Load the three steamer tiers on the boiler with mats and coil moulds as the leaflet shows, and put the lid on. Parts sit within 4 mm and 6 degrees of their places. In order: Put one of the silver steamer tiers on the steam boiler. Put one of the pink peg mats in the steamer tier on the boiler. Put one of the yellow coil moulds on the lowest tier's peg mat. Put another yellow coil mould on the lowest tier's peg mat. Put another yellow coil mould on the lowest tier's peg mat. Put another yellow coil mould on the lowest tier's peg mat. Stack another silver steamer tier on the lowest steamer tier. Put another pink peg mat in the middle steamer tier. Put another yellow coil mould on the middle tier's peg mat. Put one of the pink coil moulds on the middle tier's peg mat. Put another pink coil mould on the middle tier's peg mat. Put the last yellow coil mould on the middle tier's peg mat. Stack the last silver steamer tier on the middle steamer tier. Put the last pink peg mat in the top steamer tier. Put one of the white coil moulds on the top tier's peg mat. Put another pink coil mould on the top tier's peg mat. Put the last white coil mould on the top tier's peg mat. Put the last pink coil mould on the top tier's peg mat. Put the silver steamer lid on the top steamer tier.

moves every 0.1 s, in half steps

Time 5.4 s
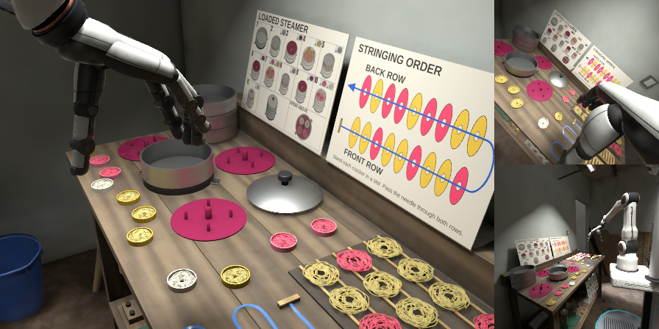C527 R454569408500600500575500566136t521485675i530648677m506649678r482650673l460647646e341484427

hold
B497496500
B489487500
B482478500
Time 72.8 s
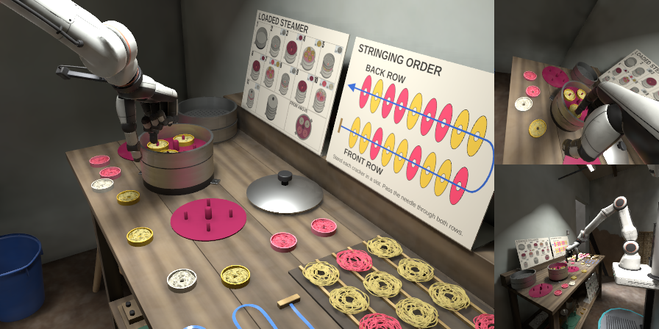C527 R435613501501600502524498597043t521522677i521611678m509561605r486557594l470556584e359487427

R499534394
R499542394498496502500
R500550400498496502500
R500562408
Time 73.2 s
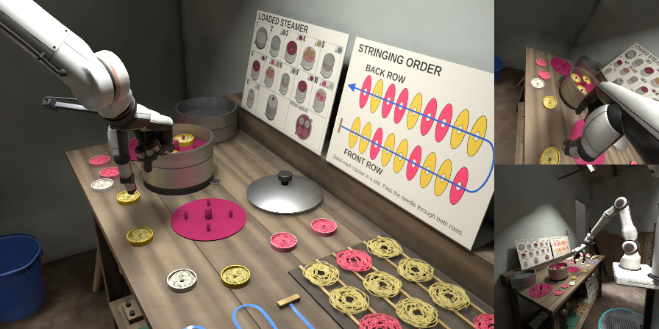C527 R435621479501600502521498598043t521522677i521611678m509561605r486557594l470556584e360487423

R500576422496498501500
R498578442496496501500
R498564469
R498542487
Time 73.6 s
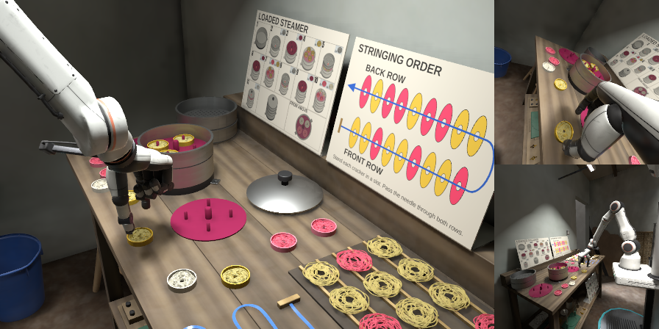C527 R435636467500600501519499598043t521522677i521611678m509561605r486557594l470556584e372491422

R499520496
hold
R498498498500500498500
hold
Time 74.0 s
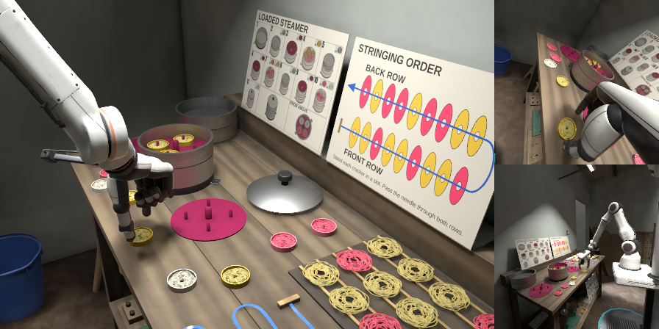C527 R435639466500600500519500598043t521522677i521611678m509561605r486557594l470556584e374491422

hold
R500512500
R498524502
R498528502
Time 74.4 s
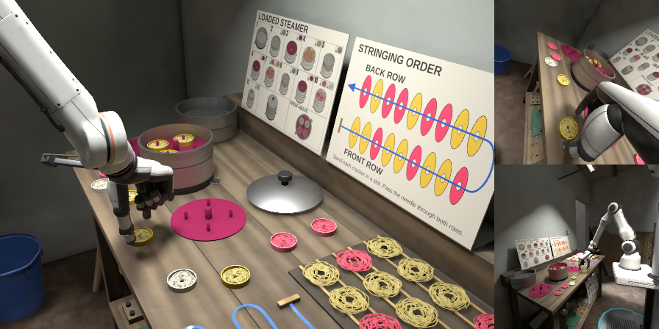C527 R435642466500600500519500598043t521522677i521611678m509561605r486557594l470556584e376492423

R498526500500500500500
R498522498
R500514498
R500506500
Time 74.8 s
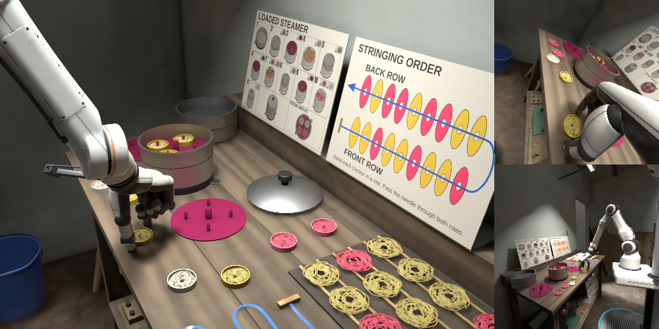C527 R434647466500600500519500598043t521522677i521611678m509561606r486557594l470556584e380495423

hold
hold
R498500500500500500500t500505500i500496500
Rt500510500i500491500
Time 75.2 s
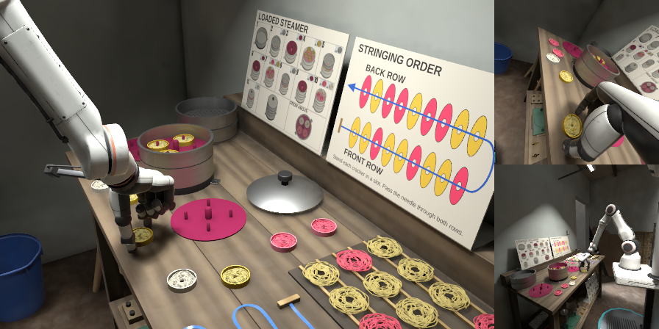C527 R434647466500600500519500598041t521523677i521610678m509561605r486557594l470556584e380494424

Rt500514500i500487500
Rt500503499i501497499
Rt500507498i501493498m500500497r500501497l500500498
Rt501511498i502488498m500499495r500500496l501500496
